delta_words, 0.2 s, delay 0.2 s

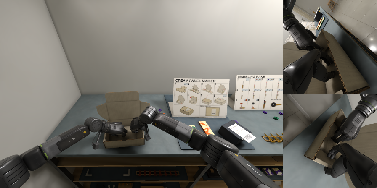R -7 603 447, 28 90 34, -96 26 10, 34, tips 14 21 124, 23 70 125, 6 70 124, -10 41 62, -21 40 56. L -140 631 431, 2 94 35, -99 5 -9, 25, tips 15 -27 124, 24 -67 126, 6 -66 125, -10 -40 66, -22 -39 60. Base. Head 0 35. Camera 651, 0 57 82, 100 0 0

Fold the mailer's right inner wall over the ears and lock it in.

R right 2 down 4 ccw 1 tipright 4 close 22t502519497i500493500m500492499r500501499l500500499 L down 11 near 1 tipleft 1 open 10t500500500i504482502m500500500r500499500l501500500 B500500500
